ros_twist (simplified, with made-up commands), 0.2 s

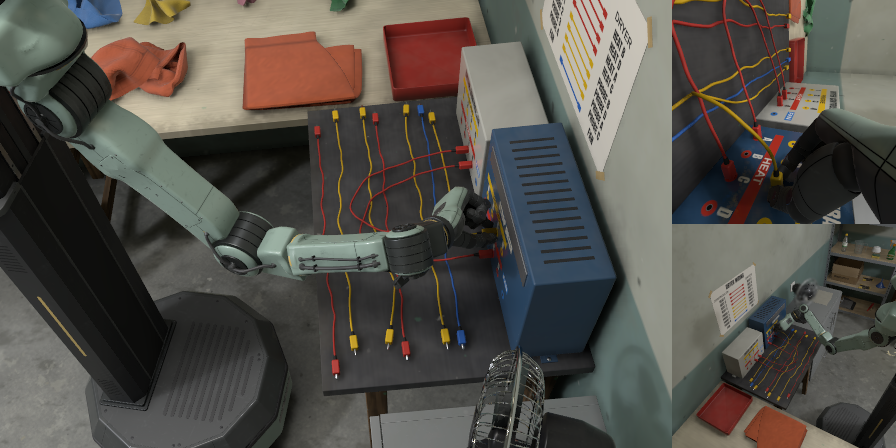R 786 49 121, 77 22 -60, -27 96 1, 2, tips 21 42 148, 21 74 150, 9 54 76, -14 51 67. Base. Camera 713 -761 1222, -16 58 -80, 98 17 -7

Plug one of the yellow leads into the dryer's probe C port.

twist: {linear: {x: -0.027, y: -0.001, z: 0.062}, angular: {x: 0.00, y: 0.00, z: -0.05}}
gripper: {position: 0.009}
thumb: {thumb_x: 0.000, thumb_y: -0.016, thumb_z: 0.000}
index: {index_x: -0.005, index_y: 0.024, index_z: 0.002}
middle: {middle_x: 0.000, middle_y: 0.000, middle_z: 0.000}
ring: {ring_x: 0.000, ring_y: 0.000, ring_z: 0.000}
cmd_vel: {linear: {x: 0.000, y: 0.000}, angular: {z: 0.00}}
